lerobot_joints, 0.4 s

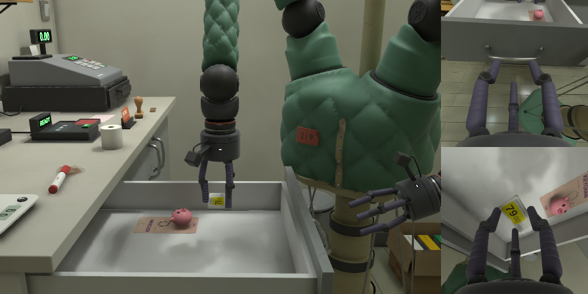R joints -10 30 57 69 143 -33 -2, 484 -45 107, 0 0 -100, 71 -71 0, 52. L joints 66 42 45 105 85 53 -1, 308 188 80, 66 -66 -37, -48 -74 47, 56. Torso joints 329. Camera 1073 583 466, -66 -70 -28, -73 69 -1
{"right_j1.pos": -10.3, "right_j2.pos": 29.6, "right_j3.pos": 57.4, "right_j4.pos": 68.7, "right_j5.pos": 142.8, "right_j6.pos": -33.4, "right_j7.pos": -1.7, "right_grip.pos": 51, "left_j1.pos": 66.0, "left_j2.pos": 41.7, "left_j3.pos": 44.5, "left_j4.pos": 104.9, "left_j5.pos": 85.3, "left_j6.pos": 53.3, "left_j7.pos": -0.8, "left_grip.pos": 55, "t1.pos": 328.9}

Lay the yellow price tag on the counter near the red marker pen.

{"right_j1.pos": -1.8, "right_j2.pos": 22.5, "right_j3.pos": 51.3, "right_j4.pos": 72.1, "right_j5.pos": 147.6, "right_j6.pos": -39.4, "right_j7.pos": -16.9, "right_grip.pos": 42, "left_j1.pos": 66.1, "left_j2.pos": 41.7, "left_j3.pos": 44.5, "left_j4.pos": 104.9, "left_j5.pos": 85.2, "left_j6.pos": 53.3, "left_j7.pos": -0.7, "left_grip.pos": 55, "t1.pos": 328.6}
